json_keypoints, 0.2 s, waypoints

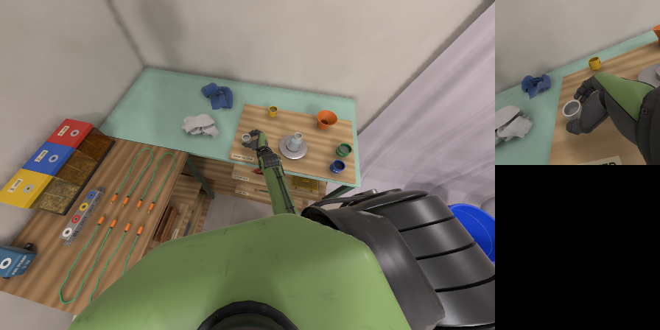R 564 -119 51, 59 56 -57, 69 -73 0, 52, tips 15 13 124, 24 80 125, 6 81 125, -10 40 66. Base. Camera 111 -13 719, 43 -10 -90, -22 -98 0
{"arm": {"points": [492.5, -186.4, 120.0, 538.9, -92.6, 51.2, 588.5, -145.1, 51.0], "thumb": [15.1, 13.2, 124.5], "index": [23.8, 80.3, 125.3], "middle": [6.2, 80.5, 125.1], "ring": [-10.2, 40.4, 66.2]}, "base": [0.0, 0.0, 0.000]}

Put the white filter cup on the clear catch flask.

{"arm": {"points": [496.7, -182.5, 116.9, 542.8, -88.4, 48.1, 592.7, -141.0, 47.9], "thumb": [15.3, 13.0, 124.5], "index": [23.8, 80.9, 125.3], "middle": [6.1, 80.4, 125.7], "ring": [-10.2, 40.4, 65.5]}, "base": [-0.1, 0.0, 0.000]}
